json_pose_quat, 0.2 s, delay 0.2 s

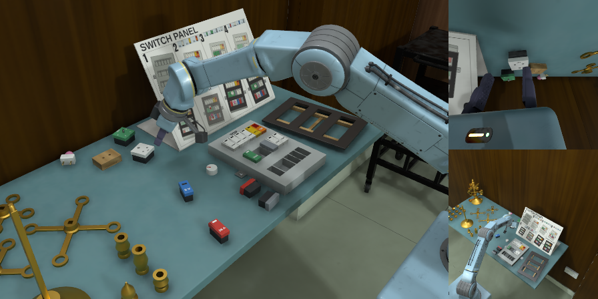R 774 220 898, 38 22 -90, -48 88 1, 53. Camera 52 750 1475, 57 -60 -57, -73 -69 0
{"arm": {"position": [0.774, 0.220, 0.898], "rotation": [0.215, -0.241, 0.944, 0.061], "gripper": 0.053}}

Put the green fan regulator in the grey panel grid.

{"arm": {"position": [0.796, 0.246, 0.881], "rotation": [0.200, -0.176, 0.963, 0.041]}}
